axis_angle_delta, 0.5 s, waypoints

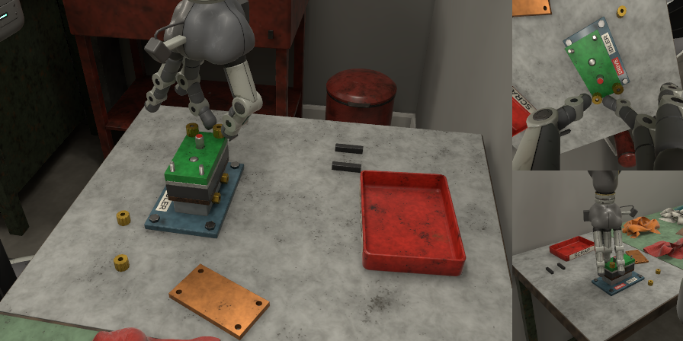R 517 68 109, 0 0 -100, -92 40 0, 18, tips 0 -22 175, 30 107 171, 0 18 178, -30 109 169. Base. Camera 780 -533 512, -26 75 -60, 95 31 -3

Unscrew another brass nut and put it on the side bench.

position: 0.0 0.0 -0.3; rotation: 0.00 0.00 -1.00 63.3; gripper: 1.2; thumb: 0.0 0.4 0.1; index: 0.0 1.7 -1.4; middle: 0.0 -0.3 0.1; ring: 0.0 1.6 -1.2
base: 0.0 0.0 0.0
